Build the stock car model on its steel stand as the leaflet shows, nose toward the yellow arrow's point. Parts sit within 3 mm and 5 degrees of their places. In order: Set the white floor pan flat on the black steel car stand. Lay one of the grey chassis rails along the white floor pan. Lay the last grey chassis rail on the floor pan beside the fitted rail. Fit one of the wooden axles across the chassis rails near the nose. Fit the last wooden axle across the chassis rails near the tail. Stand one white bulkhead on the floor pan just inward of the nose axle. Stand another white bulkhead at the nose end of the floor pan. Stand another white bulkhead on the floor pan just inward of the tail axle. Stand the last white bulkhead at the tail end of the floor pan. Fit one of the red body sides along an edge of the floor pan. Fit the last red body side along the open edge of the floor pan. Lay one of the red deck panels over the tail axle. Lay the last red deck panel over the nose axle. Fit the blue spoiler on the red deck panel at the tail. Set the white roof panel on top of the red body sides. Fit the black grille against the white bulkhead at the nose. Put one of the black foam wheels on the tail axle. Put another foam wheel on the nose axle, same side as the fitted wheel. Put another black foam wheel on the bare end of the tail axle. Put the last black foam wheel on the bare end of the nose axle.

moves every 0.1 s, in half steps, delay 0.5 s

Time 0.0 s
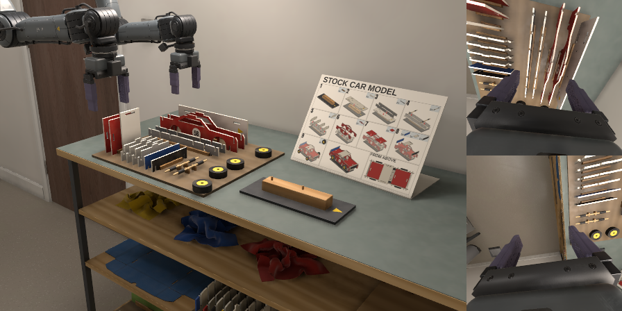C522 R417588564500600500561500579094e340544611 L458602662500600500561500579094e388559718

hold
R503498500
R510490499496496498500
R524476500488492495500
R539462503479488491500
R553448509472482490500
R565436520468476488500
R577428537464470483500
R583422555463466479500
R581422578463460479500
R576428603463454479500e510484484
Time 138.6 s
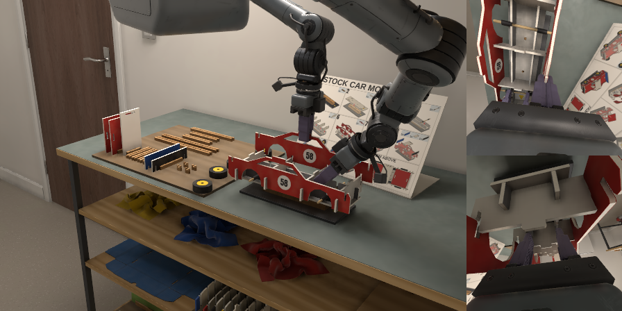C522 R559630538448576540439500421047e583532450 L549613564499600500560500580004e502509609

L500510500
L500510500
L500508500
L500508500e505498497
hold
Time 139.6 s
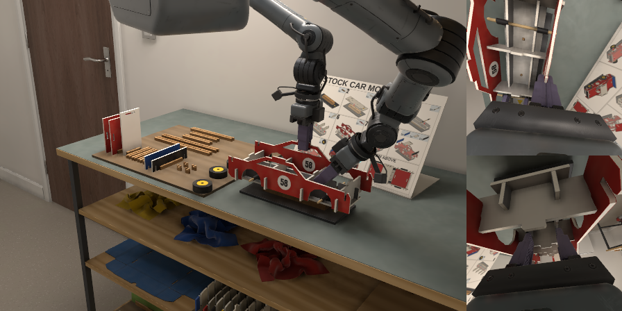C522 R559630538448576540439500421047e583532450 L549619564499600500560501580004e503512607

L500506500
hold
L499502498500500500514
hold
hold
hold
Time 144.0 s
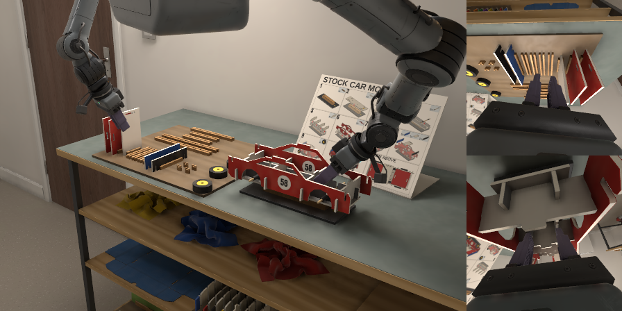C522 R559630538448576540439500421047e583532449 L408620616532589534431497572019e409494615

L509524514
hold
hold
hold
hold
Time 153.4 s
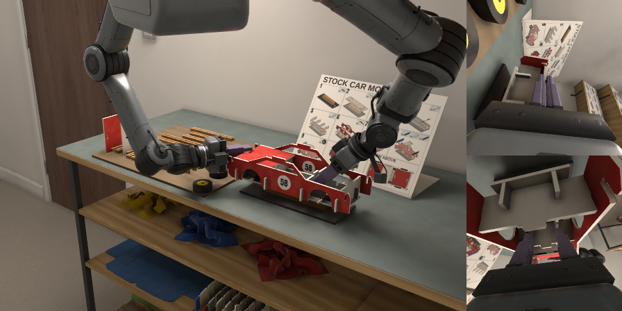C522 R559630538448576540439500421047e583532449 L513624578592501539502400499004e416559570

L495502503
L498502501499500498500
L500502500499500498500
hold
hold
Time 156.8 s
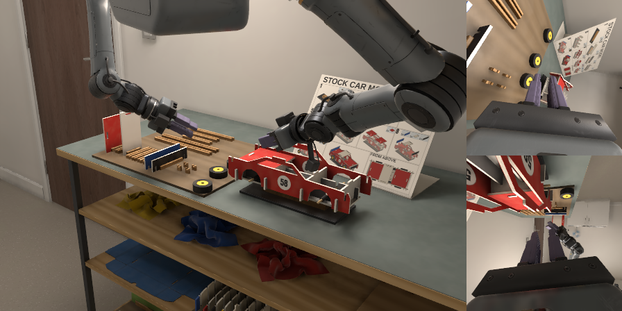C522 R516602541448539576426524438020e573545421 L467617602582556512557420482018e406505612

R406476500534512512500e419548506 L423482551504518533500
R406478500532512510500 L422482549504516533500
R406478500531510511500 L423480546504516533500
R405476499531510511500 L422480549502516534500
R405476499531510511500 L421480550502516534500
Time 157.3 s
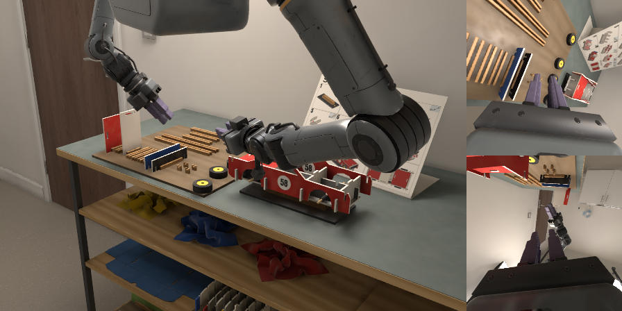C522 R489596542454507588417533454020e554560419 L445611615561579503576443468018e419484621

R406476498532510513500 L422478549504518533500
R407476499532510510500 L422478549504518533500
R411474504530508510500 L421478550504516533500
R420472512525508510500 L425484550504516533500
R449474525515506505500 L441518537503512527500e497514502
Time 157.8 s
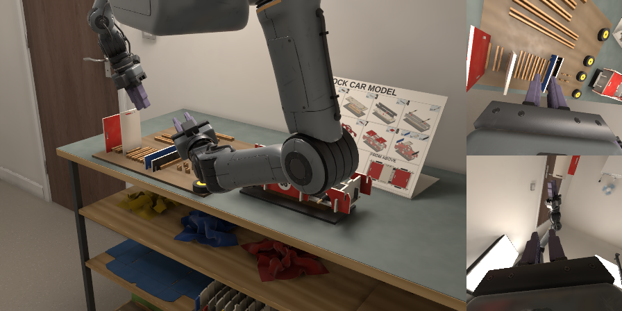C522 R462589543464475590410535474020e529570424 L424606630533594499584470454018e430471623

R475478532 L463554523501508516500e467536500
R494488520 L485564510500504507500
L495554503
L499530498
L502510499
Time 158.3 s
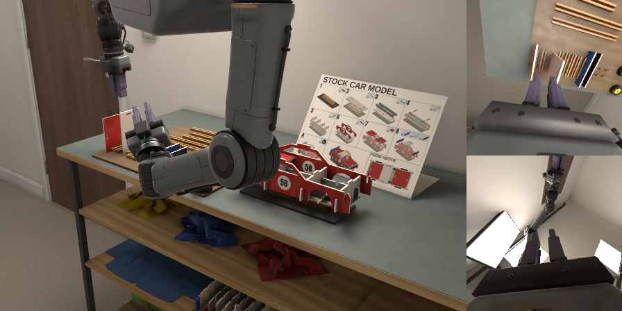C522 R440582546474451583406532490020e503572435 L403603643504600500580497440018e436469624

hold
hold
hold
hold
hold
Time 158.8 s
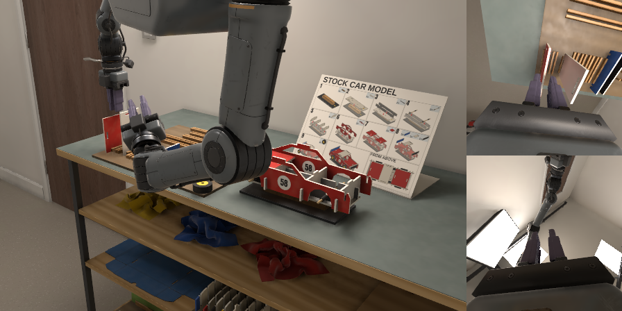C522 R439580549474451583406532490020e502572437 L401614644500600500579499439018e429477624

L502500499
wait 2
L501500502
hold
L500504500
L497518499
L497534499e466522491
L498542497
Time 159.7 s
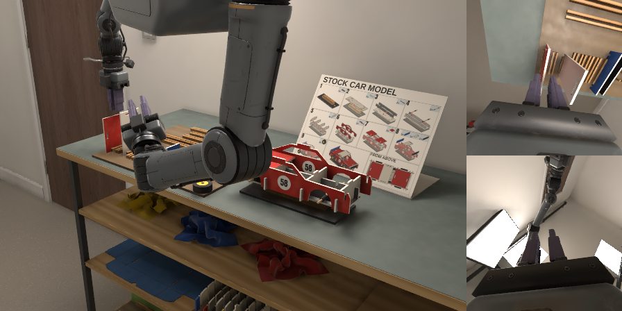C522 R439580549474451583406532490020e502572437 L401614644500600500579500439018e429476624

L499538498
L499520498
R501500502 L500506500
hold
L500500500500502500482
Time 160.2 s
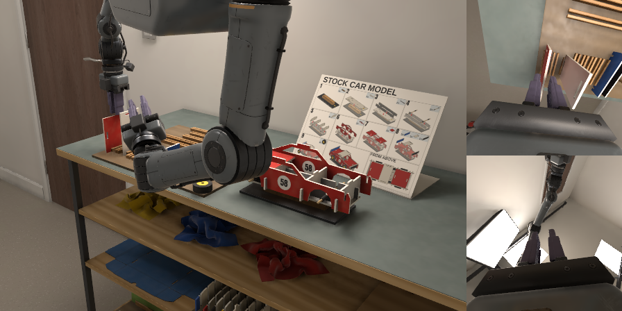C522 R439580549474451583406532490020e502572437 L401620645501600500579499439018e423481623

hold
hold
hold
hold
hold
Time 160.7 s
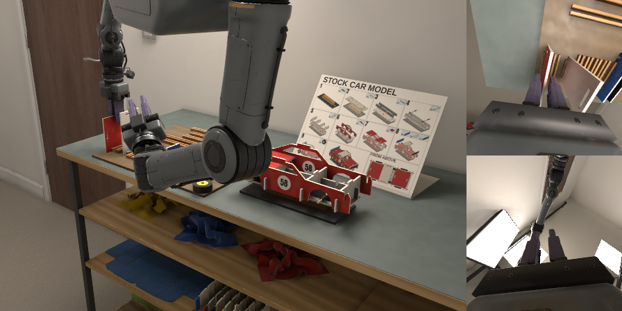C522 R440580549474451583406532490020e502572437 L401624644501600500579499439018e422483622

hold
hold
L500474500
L500444500
L501420502
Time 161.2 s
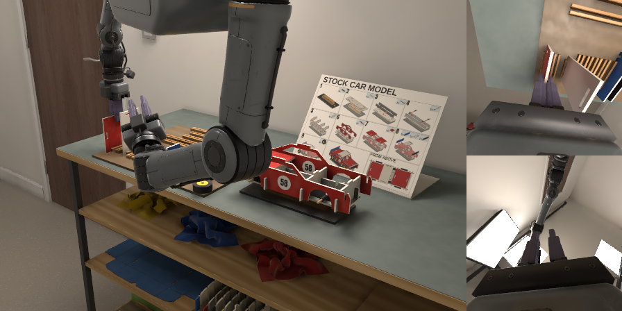C522 R440580549474451583406532490020e502572437 L401623644500600500579500438004e422483622

L499408498
L501402497
L505402492497496499500
L515406474493492497500
L522416453488488496500
L533438432482482495500e540448484
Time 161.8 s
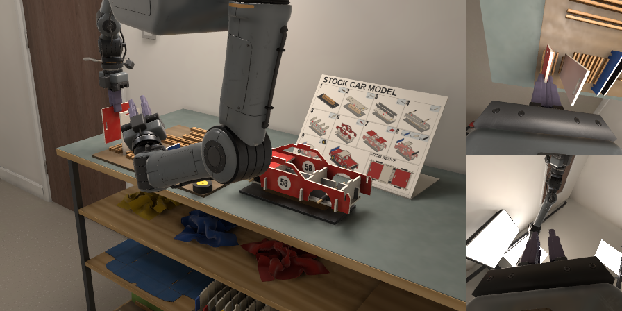C522 R440580549474451583406532490020e502572437 L401610644500600500579500438004e432470624

L542460417479476492500e532462487
L546476407476474492500
L549482405476474492500
L549484405477474493500
L547486406477474493500
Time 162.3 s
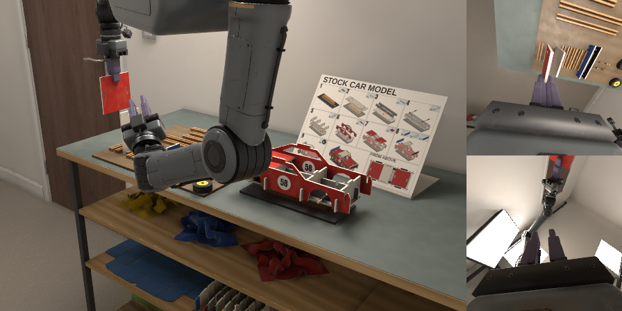C522 R440580549474451583406532490020e502572437 L404584637502600495583495445004e444452620

L548486408476474492500e501490494
L548484408476474492500e500494496
L547484406476474492500e498496497
L547484409479474492500
L547484413479476492500
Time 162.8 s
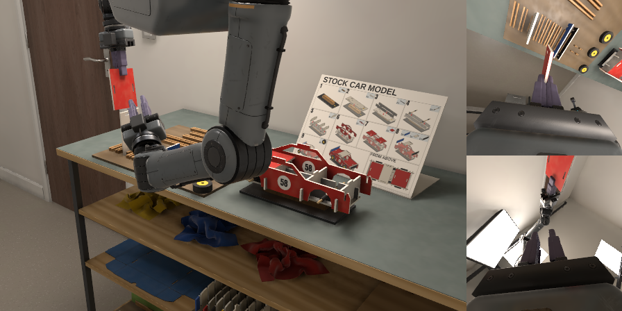C522 R440580549474451583406532490020e502572437 L417578611512596475593480470004e447445616

L542490424480478494500
L526510451485486495500
L512528478493494497500
L503522493
hold
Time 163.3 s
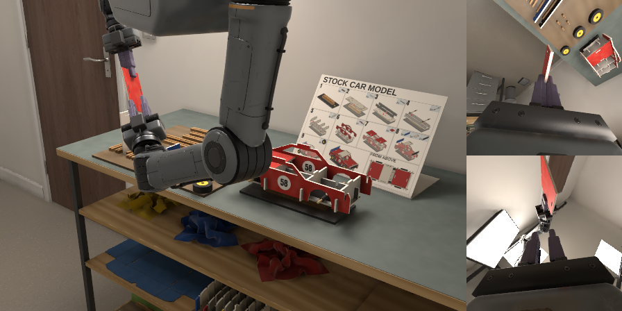C522 R440580549474451583406532490020e502572437 L430573585527588460595470499004e446443615

hold
hold
hold
hold
hold
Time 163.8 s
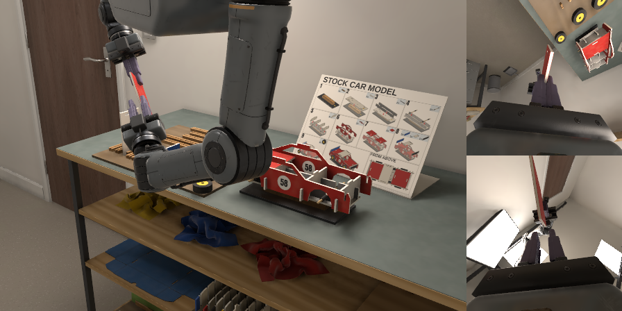C522 R440580549474451583406532490020e502572437 L435577575534583455594468511004e441448617

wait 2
R494492513
R490484525
R487480532501498502500
R487480532
R489482531
R490484525
R495490515
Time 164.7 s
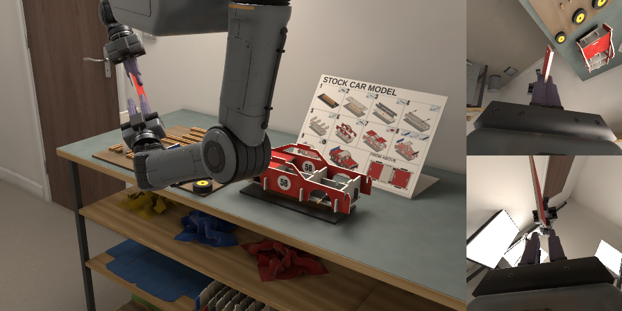C522 R438578552474451583406532490020e501572439 L435577576533583455594468511004e441448617

hold
hold
R500500500500500500480
R500500500
hold
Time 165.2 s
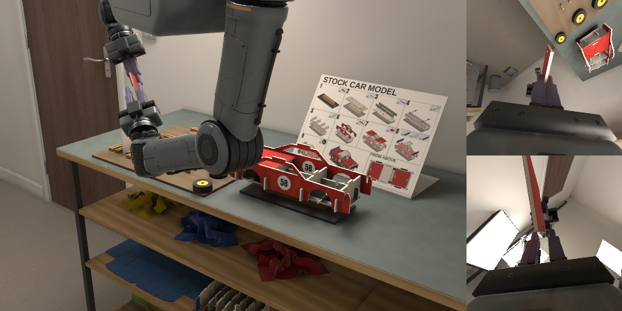C522 R436574559474450583406532489020e499571445 L435577576533583455594468511004e441448617

hold
hold
hold
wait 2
L500500500500500500520
hold
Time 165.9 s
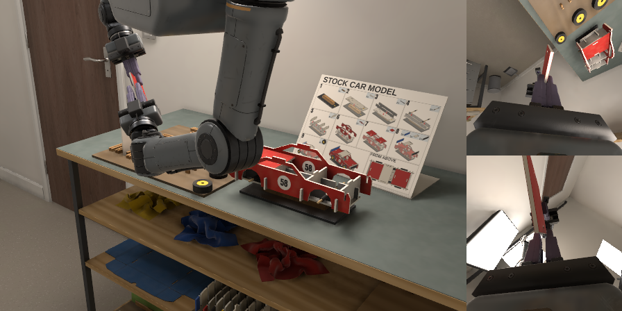C522 R436574559474450583406532489004e499571445 L435577576534583455594468511004e441448617

hold
hold
hold
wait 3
R509524487 L498504515506506501494
R523544476498500501500 L496512531509512504500
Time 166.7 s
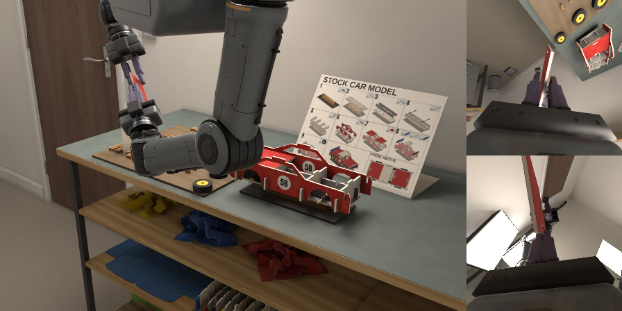C522 R436574559474450583406532489004e499571445 L435577576534583455594468511024e441448617

R548546472496500512500 L501538539515518505500
R570534477493498523500 L507564545520524506500e503530517
R584524480490498530500 L512576545523526509500
R590516486490498532500 L513578546524526508500
R587514485489498535500 L511576547524526508500
R587514485489500535500 L511576547524526508500
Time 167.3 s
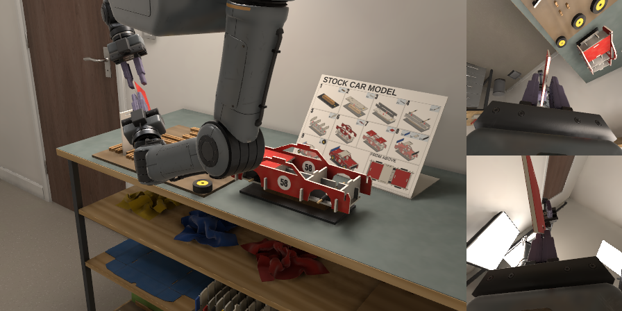C522 R441581555476451584405528489004e500572441 L435581582528587459595469500024e442448618

R589516484489500535500e518498460 L514576548523526507500
R590516486489498535500e519496462 L514576548523526507500
R589514487488498534500 L512576549524526508500
R587516485488498534500 L511574547524526508500
R587516485489498535500 L513574546523526509500e438580492
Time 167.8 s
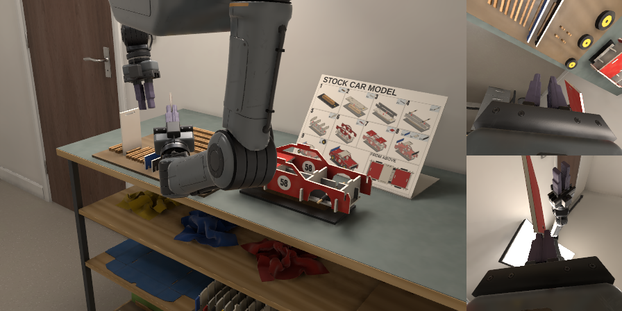C522 R466586549489453588401496485004e505572428 L438602594513596474593479470018e439461623

R587516485489498535500 L513572544521524508500e423586483
R587516485488500534500 L510562527514514503500
R587516485490500532500 L502548511506506501500
R586516486491498534500 L500526504
R586516486489498535500 L501508502
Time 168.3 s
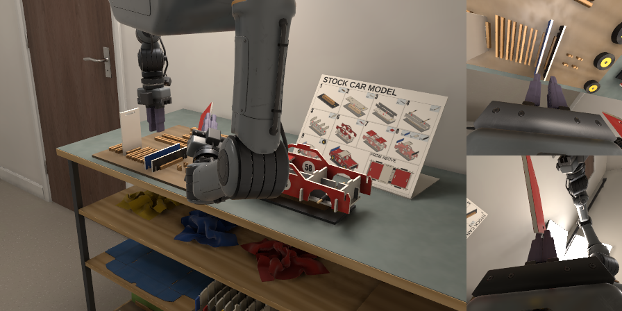C522 R491591545502461592409461486004e509571417 L442624608502600494583495445018e427480624

R587518485488498534500
R587518485488498534500
R586516486488498534500
R586516486489498535500e530490481
R585516484489498535500
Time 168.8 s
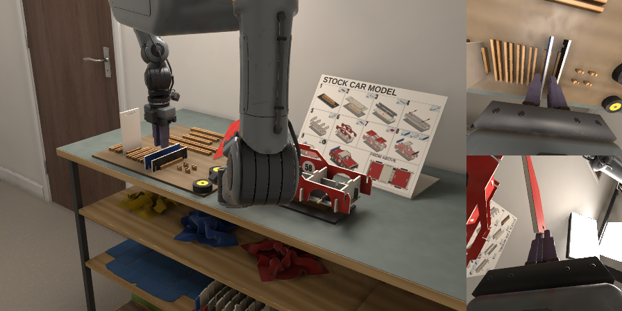C522 R515595540511473596427432489004e512568408 L443634612500600500579500439018e415494619

R585518484488498534500
R585518484488498534500
R586516486488498534500
R585516484488498534500
R584518483488498534500
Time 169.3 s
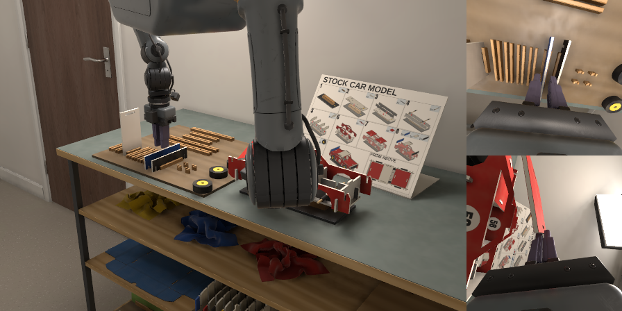C522 R539600535515488598454411496004e520565402 L443634612500600500579500439018e415494619

R585518484489500535500
R583520485489500535500
R574528486489498531500
R562536487492498524500
R535544492495498515500
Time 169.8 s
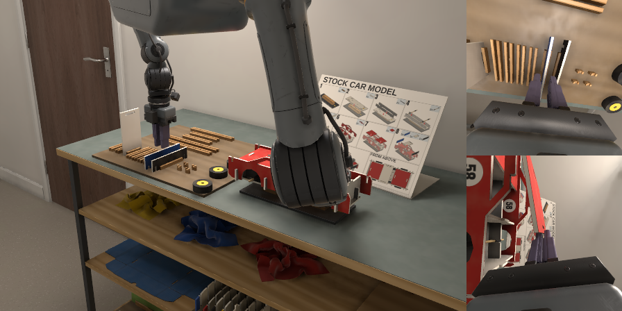C522 R562605531515504599485401506004e529563399 L443634612500600500579500439018e415494619

R511546498
R498528501
R498510501
hold
hold
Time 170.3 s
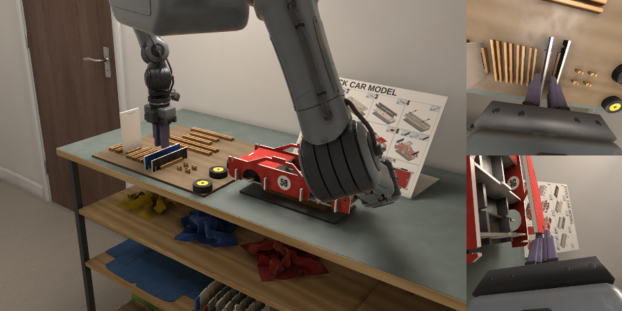C522 R580614527511515598511402514004e538562402 L443634612500600500579500439018e415494619

hold
hold
hold
hold
hold
R497510495500502500500
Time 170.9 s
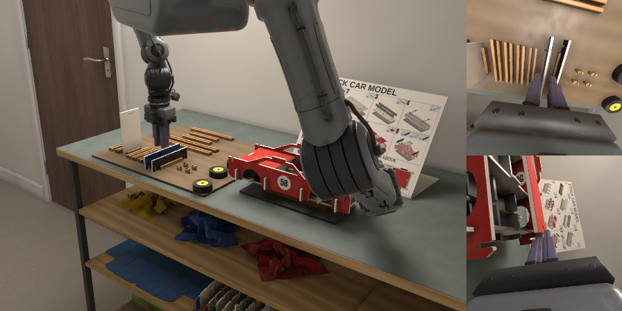C522 R580618527511515598511402514004e538563405 L443634612500600500579500439018e415494619

R493518493500504500500
R496518498500504500500
R503512505
R505512504501500497500
R503512501504500495500
R499508498512500493500
R497502499518500487500
R498502501515500486500
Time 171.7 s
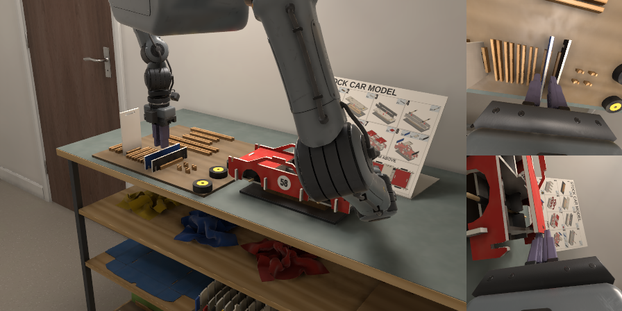C522 R580621526513515598511402513004e537564406 L443634612500600500579500439018e415494619

R500504500511500488500
R500506500505500492500
R500508500501500497500
R498506501
R497504502
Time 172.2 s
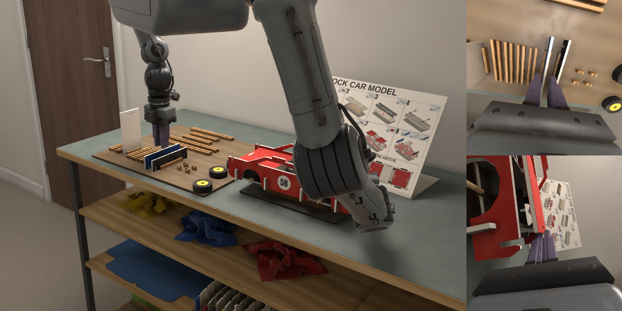C522 R580623526514504599502400503004e536565410 L443634612500600500579500439018e415494619

R495502503
R495502503
R498504501
R502504499501500502500
R505500497
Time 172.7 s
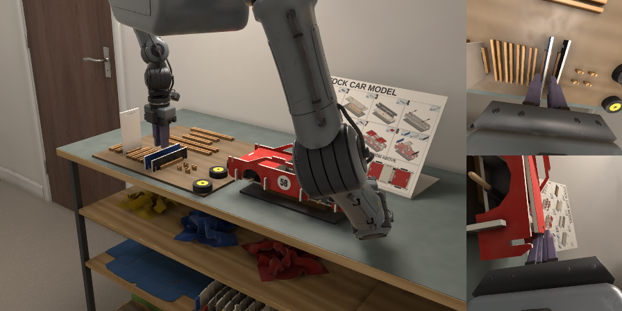C522 R580624527514501599498400501004e536566413 L443634612500600500579500439018e415494619

R505500497501500502500
R502502499
R497502502501500502500
hold
hold
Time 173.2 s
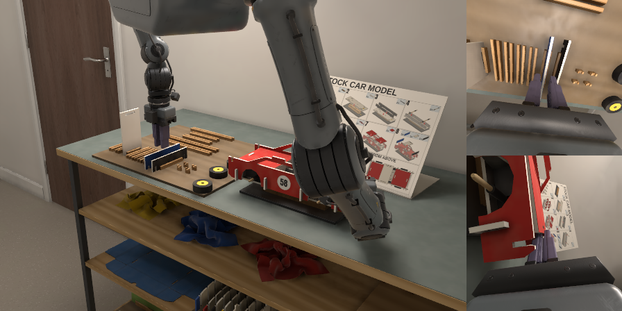C522 R579625527514500599499400500004e536566413 L443634612500600500579500439018e415494619

hold
hold
hold
R500502500
R500506500
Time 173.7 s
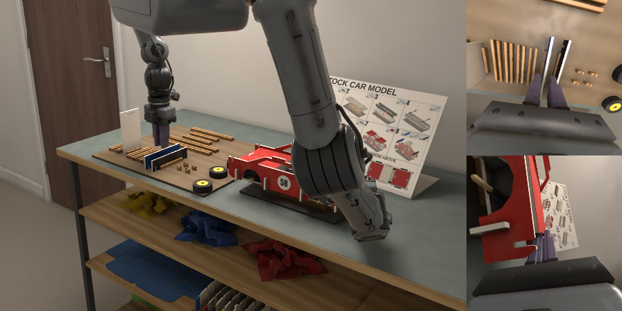C522 R579625527514500599500400500004e536566414 L443634612500600500579500439018e415494619

hold
R500502500500500500510
hold
hold
hold
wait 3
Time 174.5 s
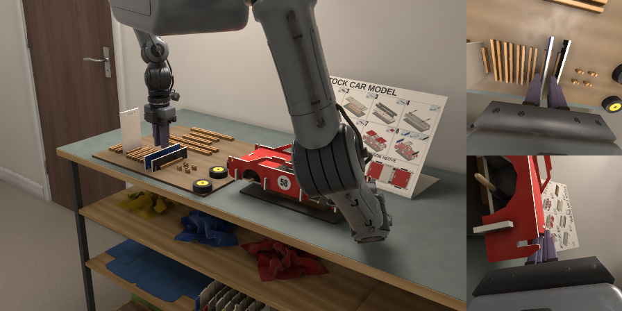C522 R579626527514500599500400500004e536566414 L443634612500600500579500439018e415494619

hold
L500518500
L500534500
L500538500
L502532503
L501520502
hold
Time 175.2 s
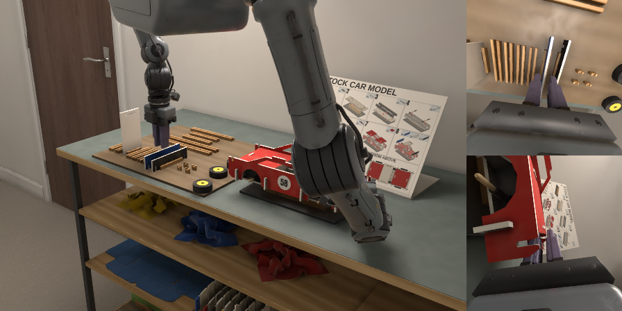C522 R579626527514500599500400500014e536566414 L443636612500600500579500439018e414496618

hold
L500498500500500500482
hold
L500500500
hold
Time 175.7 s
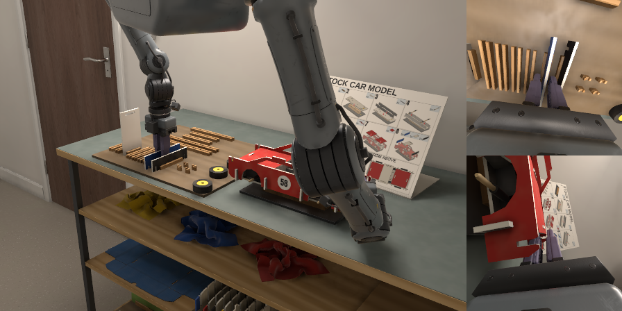C522 R579626526514500599500400500014e536566414 L443643612500600500579500439018e408506613

hold
hold
hold
hold
R498500475 L500474500
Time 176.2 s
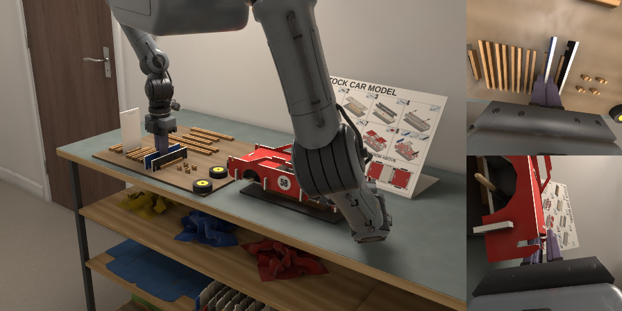C522 R579626527514500599500400500014e536566414 L443643612500600500579500439004e408506613

R498498452500496500540 L503446501
R502494440500484500540 L516430492
R510486437500474500540 L535426480
R514484437500468500540 L561446466
R511484439500466500540 L580472454
R513482438500466500540 L588480449
R515482438500466500540 L591478452
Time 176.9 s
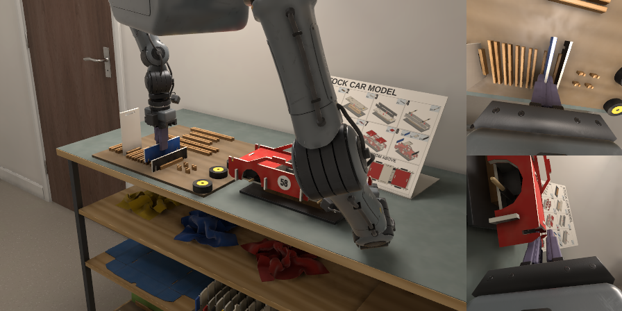C522 R579626518509500600500400500016e538564408 L444633611500600500579500439004e417493620

R515484441500466500500 L590480455501498502500
R512486445502468499500 L589480453
R512488455502476499500 L589480451
R509490469500482500500 L585482456e561604480
R502496485 L574484460e573572496
